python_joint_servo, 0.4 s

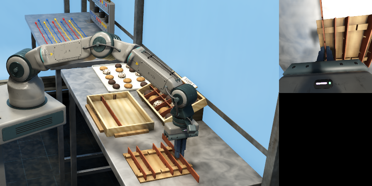R joints 59 64 -25 52 24 68 31, 311 -645 887, 1 -1 -100, -94 35 -1, 7. Torso joints 523. Base. Camera -678 -1529 1706, 61 68 -41, 76 -65 4
arm.servo_j([1.025, 1.119, -0.429, 0.900, 0.419, 1.182, 0.539])
arm.gripper.move(0.007)
torso.move(0.523)
base.move(0.000, 0.000, 0.000)

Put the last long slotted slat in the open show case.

arm.servo_j([1.025, 1.110, -0.431, 0.896, 0.416, 1.196, 0.541])
arm.gripper.move(0.000)
